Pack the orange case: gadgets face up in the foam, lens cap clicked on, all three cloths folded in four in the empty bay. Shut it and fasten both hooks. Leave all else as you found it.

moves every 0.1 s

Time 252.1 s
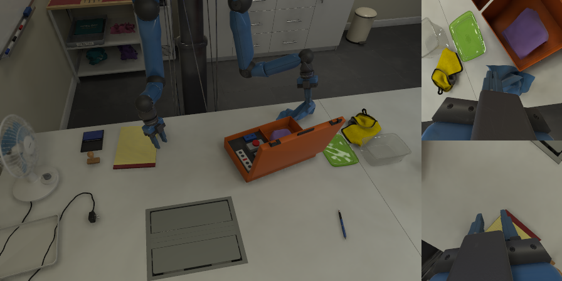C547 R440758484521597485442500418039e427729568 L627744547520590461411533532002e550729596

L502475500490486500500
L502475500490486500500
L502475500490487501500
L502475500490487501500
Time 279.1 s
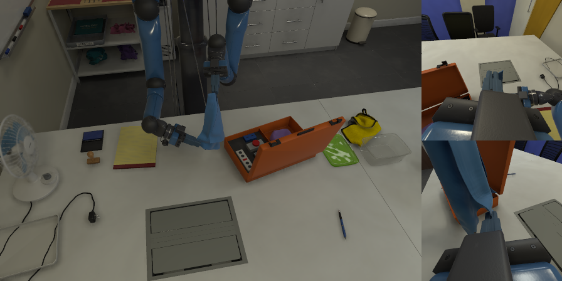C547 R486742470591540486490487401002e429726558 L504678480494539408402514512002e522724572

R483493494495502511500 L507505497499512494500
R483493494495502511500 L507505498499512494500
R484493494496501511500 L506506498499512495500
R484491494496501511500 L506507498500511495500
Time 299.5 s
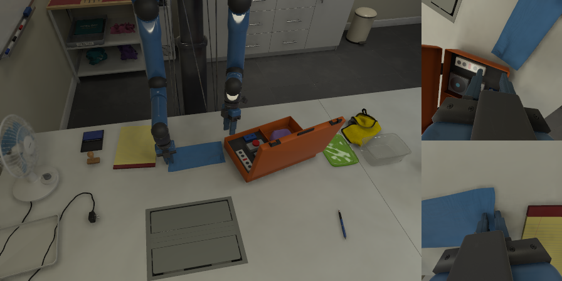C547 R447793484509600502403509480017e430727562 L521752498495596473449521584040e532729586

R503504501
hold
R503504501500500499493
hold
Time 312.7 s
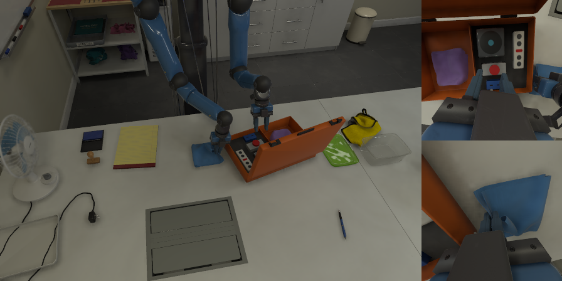C547 R507789497487599497403486480008e459719554 L561753503505595470401500483040e537729591

hold
hold
R501500500500500500507
hold
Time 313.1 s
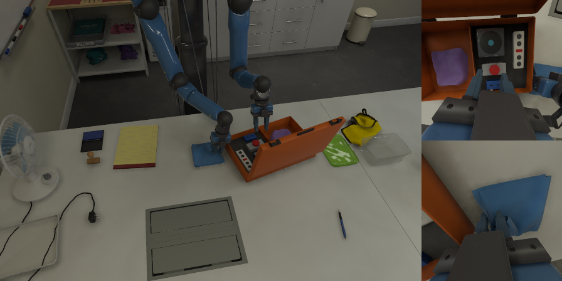C547 R508789497487599497403486480021e459719554 L561753503505595470401500483040e537729591

R500499500
R500496500501500499500
R499493499
R499487498500500497500
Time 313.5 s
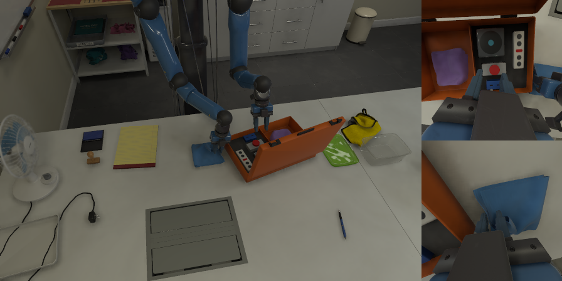C547 R508787497488599498403487480021e459719554 L561753503505595470401500483040e537729591

R499483497501500496500
R499484497501500496500
R499488497
R499494499500500499500
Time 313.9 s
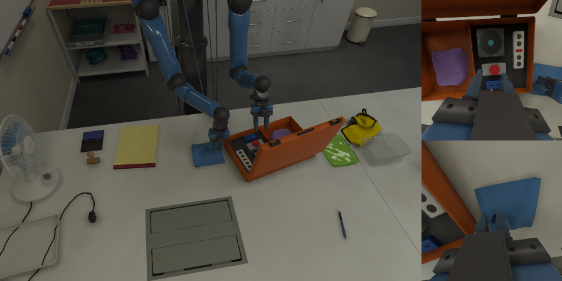C547 R507780495493600498402493480021e456720554 L561753503505595470401500483040e537729591

R500498500
hold
hold
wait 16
R498500499500503499500
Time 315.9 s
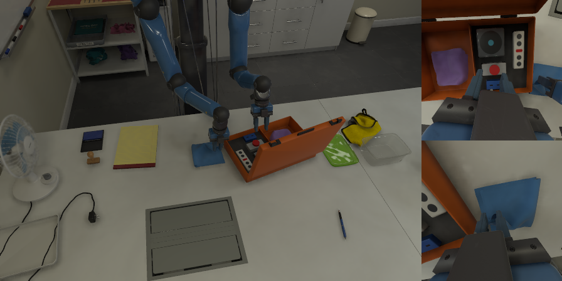C547 R507780495493600498402493480021e456720555 L561753503505595470401500483040e537729591

R494501498500507499500
R491502497500512498500
R488503497500515498497
R487503496500516498500
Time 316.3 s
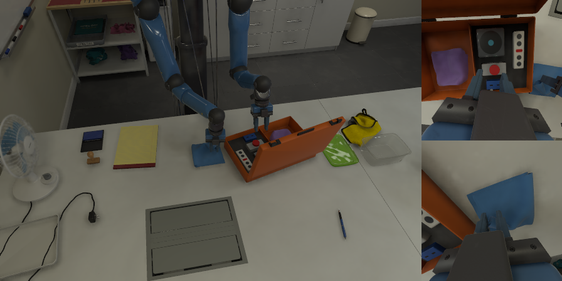C547 R503781494496600500400496499021e453721555 L561753503505595470401500483040e537729591

R488503496500516497500
R488503496500515497500
R489504496500514498500
R492506498500510499500
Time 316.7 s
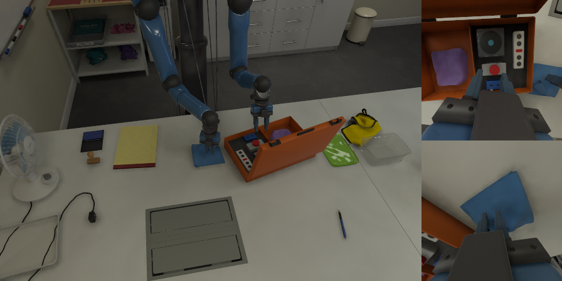C547 R498783492500600500402500522018e450722556 L561753503505595470401500483040e537729591

R494510500500505499500
R495512501500502500500
R497511502
R500508505
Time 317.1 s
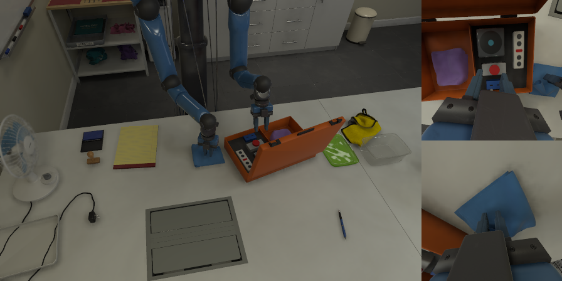C547 R496788493500600500403500525018e449723557 L561753503505595470401500483040e537729591

R502505510
R503502513
R504500515
R504499516
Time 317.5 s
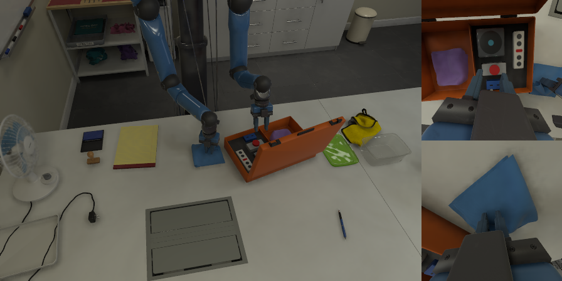C547 R497789498500600500403500524018e447724560 L561753503505595470401500483040e537729591

R504499516
R504500516
R505500515
R504499515
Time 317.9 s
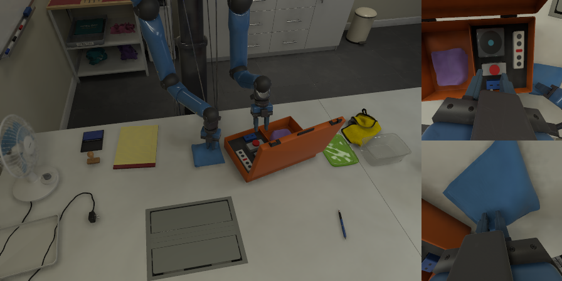C547 R499789506500600500403500524018e446726564 L561753503505595470401500483040e537729591

R504497515
R504495515
R504493514
R503491512
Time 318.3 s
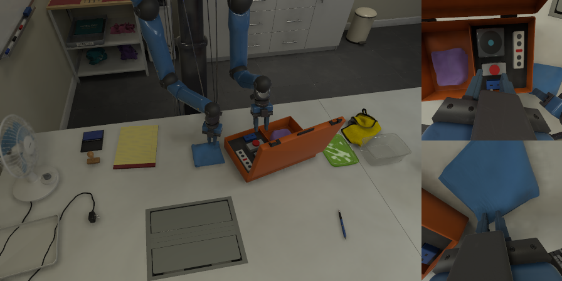C547 R501786512500600500403500524018e444727568 L561753503505595470401500483040e537729591

R503488510
R502487508
R502487507
R501489506
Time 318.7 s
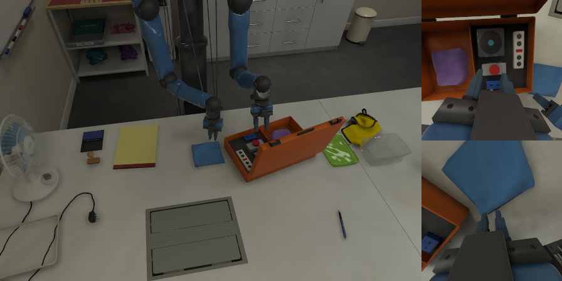C547 R502781516500600500403500524018e444728570 L561753503505595470401500483040e537729591

R501492504
R501495502
hold
hold
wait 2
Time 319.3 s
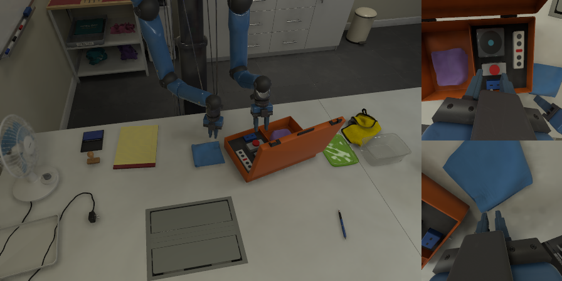C547 R502779516500600500403500524018e444728570 L561753503505595470401500483040e537729591

hold
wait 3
R494497497499497500504
R487493495499493500508
R479489493498490500500
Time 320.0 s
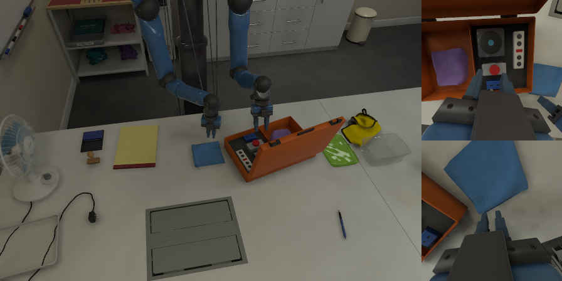C547 R500778515500600499402500519018e442728571 L561753503505595470401500483040e537729591

R474487490497487500512
R472486489497486500500
R472486489497486501500
R472487489497486501500 L496500500
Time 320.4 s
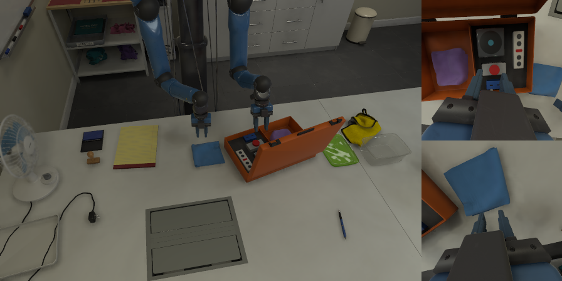C547 R486771510501600494400500496030e437729574 L560753503505595470401500483040e537729591

R472489488497486500503 L492500500500500500503
R471491487496487499500 L488501499
R471492487496488499500 L485502499501500500500
R470493487497488499500 L484502499502500500500
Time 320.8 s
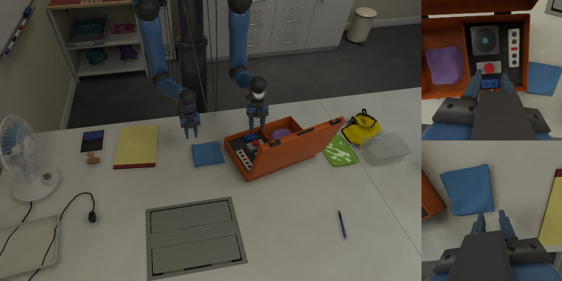C547 R473767504504599490403502476033e433730577 L555754502505596471401500483043e536730591

R471493486497488499503 L484502499
R471493487497488500500 L484502498501500501500
R471493487497487500500 L485502498501500501500
R472493487496487499500 L485501499501500500503
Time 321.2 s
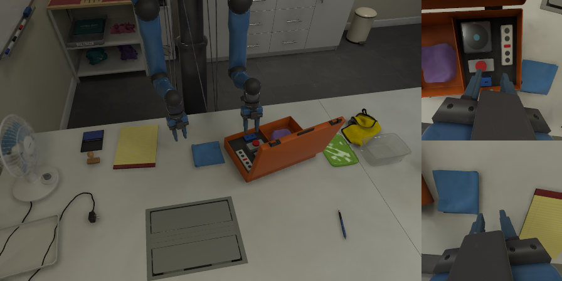C547 R460764498508599486410501457036e430730578 L548755502505596473401500483043e535729591

R472493487496488499500 L484502499502500500500
R471493487497488499500 L483502499
R472493487497488499503 L481503498502500501504
R475494488497489499500 L476506497503500501500
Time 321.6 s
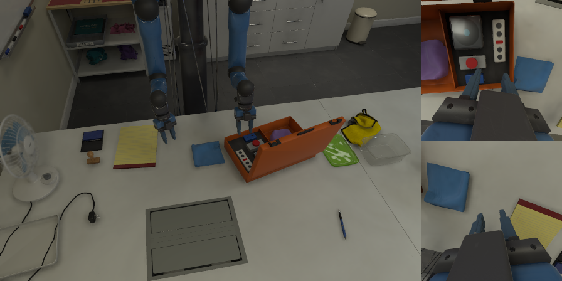C547 R448761492513598483419501441036e429730577 L540756501504597476402500483047e534729590

R477494488497490499500 L472508496504500500500
R478495488498490498500 L470508496505500500500
R478495488498489498500 L469509497505500500500
R478494488497489498500 L468509497505500500503
